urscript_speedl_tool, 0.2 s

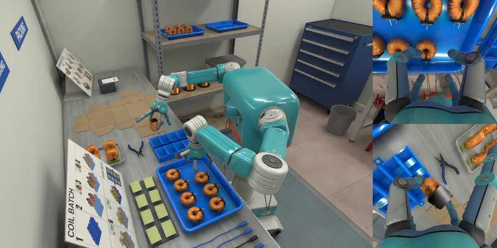R -174 664 926, -33 90 -28, -58 4 81, 55, tips 0 -34 123, 99 0 106, 0 35 123, -92 0 113. L 35 701 694, 6 99 14, -97 2 26, 68, tips 0 41 123, 41 0 123, 0 -41 123, -41 0 123. Base. Camera 1604, -1 58 81, 100 2 0

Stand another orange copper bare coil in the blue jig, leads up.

speedl(in_tool([-0.025, 0.029, 0.059, -0.36, -0.19, 0.45]), a=5) # right
rq_move(174) # right
set_thumb([0.000, 0.000, 0.000]) # right
set_index([0.000, 0.000, 0.000]) # right
set_middle([0.000, 0.000, 0.000]) # right
set_ring([0.000, 0.000, 0.000]) # right
speedl(in_tool([0.029, -0.052, 0.037, -0.01, 0.46, 0.52]), a=5) # left
rq_move(118) # left
set_thumb([0.000, 0.000, 0.000]) # left
set_index([0.000, 0.000, 0.000]) # left
set_middle([0.000, 0.000, 0.000]) # left
set_ring([0.000, 0.000, 0.000]) # left
set_base([0.000, 0.000, 0.00])
